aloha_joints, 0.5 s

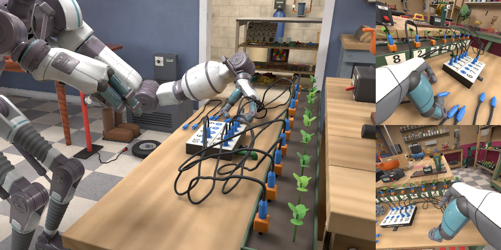R joints 61 65 -9 124 68 -65 67, 702 -296 196, 17 62 -76, 97 -25 1, 50, tips 21 9 154, 21 106 155, 9 55 93. L joints 74 20 -5 79 69 -90 -3, 838 181 6, -31 -57 -76, -87 49 -1, 29, tips 24 -23 136, 24 -92 136, 8 -54 93. Torso joints 284. Base. Camera 1084 -856 409, -35 86 -37, 93 37 0
[1.286, 0.348, -0.085, 1.386, 1.202, -1.575, -0.044, 0.25, 0.024, -0.023, 0.136, 0.024, -0.092, 0.136, 0.008, -0.054, 0.093, 1.056, 1.129, -0.152, 2.162, 1.188, -1.140, 1.168, 0.42, 0.021, 0.009, 0.154, 0.021, 0.106, 0.155, 0.009, 0.055, 0.093, 0.284, 0.000, 0.000, 0.000]

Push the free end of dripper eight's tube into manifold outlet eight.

[1.295, 0.354, -0.103, 1.357, 1.243, -1.626, -0.113, 0.18, 0.024, -0.028, 0.134, 0.026, -0.081, 0.134, 0.008, -0.054, 0.092, 1.057, 1.128, -0.152, 2.162, 1.189, -1.140, 1.167, 0.42, 0.022, 0.009, 0.153, 0.021, 0.106, 0.155, 0.009, 0.055, 0.092, 0.284, 0.000, 0.000, 0.000]
